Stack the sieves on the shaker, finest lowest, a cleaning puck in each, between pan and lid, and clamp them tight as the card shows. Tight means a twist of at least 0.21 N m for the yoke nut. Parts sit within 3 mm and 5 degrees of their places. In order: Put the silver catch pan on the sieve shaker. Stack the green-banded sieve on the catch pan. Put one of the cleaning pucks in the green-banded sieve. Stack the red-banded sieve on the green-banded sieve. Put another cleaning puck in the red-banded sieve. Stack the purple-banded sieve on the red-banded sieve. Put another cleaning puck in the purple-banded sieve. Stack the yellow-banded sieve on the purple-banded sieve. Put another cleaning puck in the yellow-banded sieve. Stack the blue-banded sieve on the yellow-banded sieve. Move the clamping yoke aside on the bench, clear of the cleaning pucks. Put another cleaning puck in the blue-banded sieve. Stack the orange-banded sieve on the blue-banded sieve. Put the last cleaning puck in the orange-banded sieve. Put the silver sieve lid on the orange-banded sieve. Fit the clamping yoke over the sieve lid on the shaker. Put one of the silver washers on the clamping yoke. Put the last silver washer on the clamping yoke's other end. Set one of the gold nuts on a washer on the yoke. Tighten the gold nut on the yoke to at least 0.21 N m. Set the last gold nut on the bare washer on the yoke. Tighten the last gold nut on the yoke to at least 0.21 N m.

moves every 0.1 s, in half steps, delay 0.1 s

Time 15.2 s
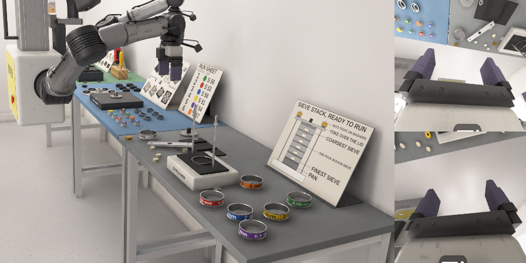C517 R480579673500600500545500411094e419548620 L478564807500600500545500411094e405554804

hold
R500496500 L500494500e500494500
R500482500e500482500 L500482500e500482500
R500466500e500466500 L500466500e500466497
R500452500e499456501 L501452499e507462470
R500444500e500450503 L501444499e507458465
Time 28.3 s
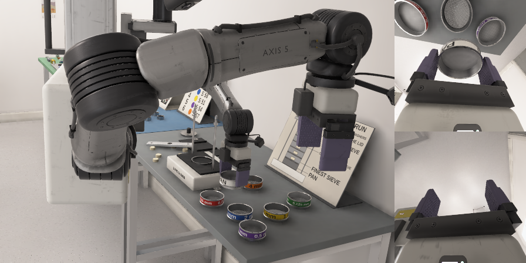C517 R550558426500600500511500401094e474528399 L535640592500600500546500411081e504569663

hold
L491500514
L483502534
L466506562
L456508583500502500500
L449510596
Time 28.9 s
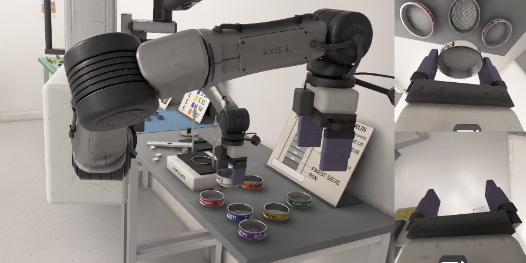C517 R550558426501600500511500401094e474528399 L531640599500600500546500411081e497570669

L447510600e378518559
L446510602501502501500e373518550
L447510603
L449510604
L451510604500500500500
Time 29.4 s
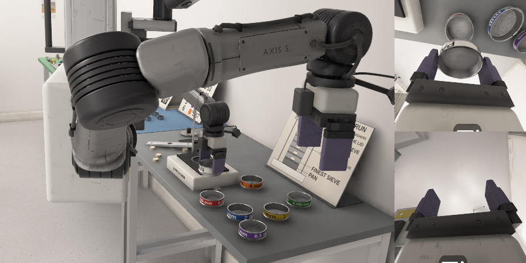C517 R550558426501600500511500401094e474528399 L518643625500600500545500411081e465575684

L454510607500502500500
L457512607e381536497
L461512609e397536490
L470512612e417532487
L485512613e442518490
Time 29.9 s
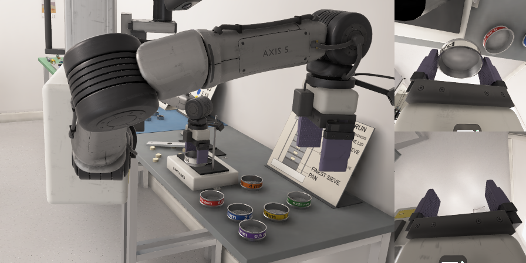C517 R550559426501600500511500401094e474528399 L506646653500600499544500410081e432585685

L501512612e477508494
L528512602e514496503
L548510585
L555506558
L545504531
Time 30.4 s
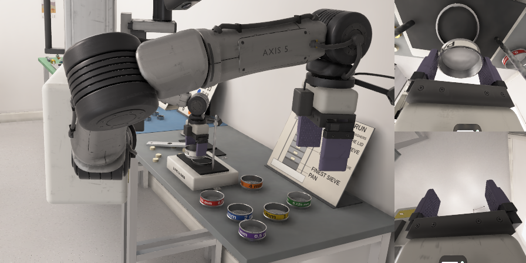C517 R550558426500600500511500401094e474528399 L508650680500600499544499410081e429586684

L527502513
hold
hold
hold
L499510501
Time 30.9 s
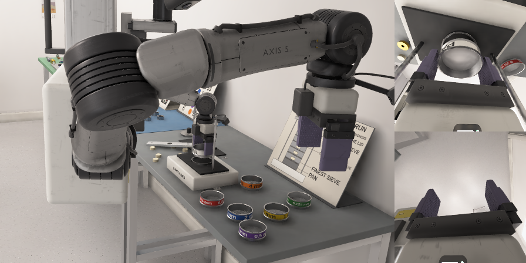C517 R550559426500600500511500401094e474528399 L514650684500600500544500410081e435584685

L496522501
L496526501
L499522501
L501518501
L500516500
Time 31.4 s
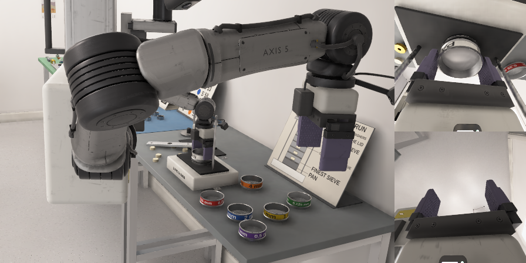C517 R550558426500600500511500401094e474528399 L513656685500600500544500410081e436584685

L500510500
hold
hold
L500502500500500500514
hold
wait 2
